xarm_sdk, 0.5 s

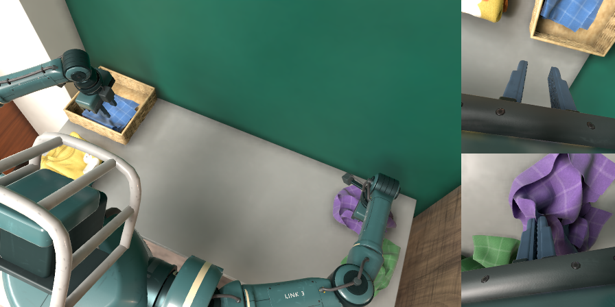R 508 -533 844, 2 -1 -100, 99 -15 2, 2. L 456 251 999, 15 -7 -99, 99 4 14, 30. Base. Camera -15 -286 1911, 46 15 -88, 39 -92 5
right.set_servo_cartesian([508.4, -532.8, 843.7, 179.0, 0.6, 81.5])
right.set_gripper_position(16)
left.set_servo_cartesian([456.3, 251.1, 998.7, 171.7, 4.2, 91.7])
left.set_gripper_position(234)
base.move(0.0, 0.0, 0.0)

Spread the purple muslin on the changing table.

right.set_servo_cartesian([511.0, -525.2, 878.2, 177.6, -0.1, 81.5])
right.set_gripper_position(6)
left.set_servo_cartesian([456.4, 251.3, 998.8, 171.7, 4.2, 91.7])
base.move(0.0, 0.2, 0.0)
